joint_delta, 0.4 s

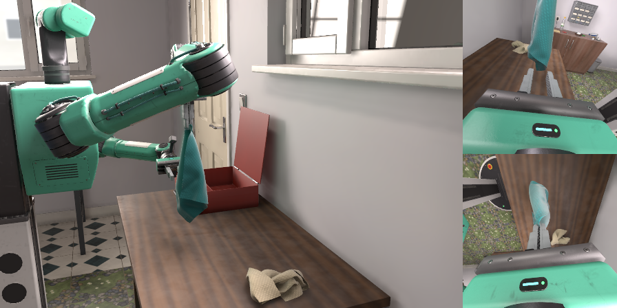R joints 114 31 -87 118 115 -94 -6, 425 -74 413, 0 -1 -100, 100 8 0, 2. L joints 19 58 -43 122 126 -42 -76, 418 109 191, 1 -98 -19, -100 -1 0, 28. Torso joints 686. Base. Camera 130 -1332 618, 32 92 -23, 94 -33 -2

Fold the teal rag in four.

R514500485498508510597498 L504499497504495504508500 T499 B500500500
